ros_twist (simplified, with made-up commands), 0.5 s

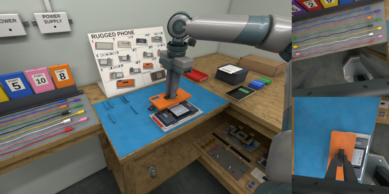R 516 -363 65, 1 0 -100, -100 -6 -1, 17. L 554 248 227, 0 0 -100, 0 -100 0, 128. Base. Head -28 34. Camera 132 -42 385, 73 -39 -56, -47 -88 0

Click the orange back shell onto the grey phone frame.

right_twist: {linear: {x: -0.061, y: 0.008, z: -0.022}, angular: {x: 0.00, y: 0.00, z: 0.00}}
right_gripper: {position: 0.010}
left_twist: {linear: {x: 0.000, y: -0.001, z: 0.000}, angular: {x: 0.00, y: 0.00, z: 0.00}}
left_gripper: {position: 0.128}
cmd_vel: {linear: {x: 0.000, y: 0.000}, angular: {z: 0.000}}
head: {pan: 0.00, tilt: 0.00}
